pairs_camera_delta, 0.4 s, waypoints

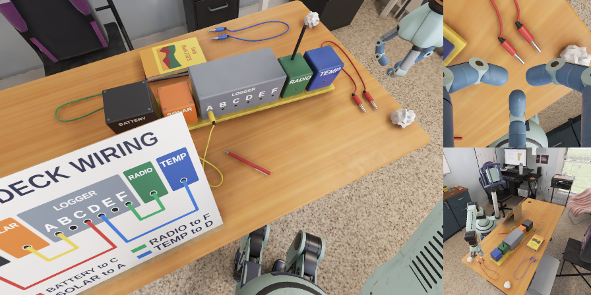R 421 -198 527, 2 44 90, 59 72 -37, 21, tips 0 -18 133, 16 9 133, -16 9 133. Base. Head 17 66. Camera 524, 0 -40 -92

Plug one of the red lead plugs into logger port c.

position x=+10 y=+17 z=+98 rotation rx=-1.7 ry=-0.8 rz=+5.0 grip=-1 thumb thumb_x=+0 thumb_y=+1 thumb_z=+0 index index_x=+0 index_y=+0 index_z=+0 middle middle_x=+0 middle_y=+0 middle_z=+0 | base forward=+0 left=+0 turn_left=+0.0
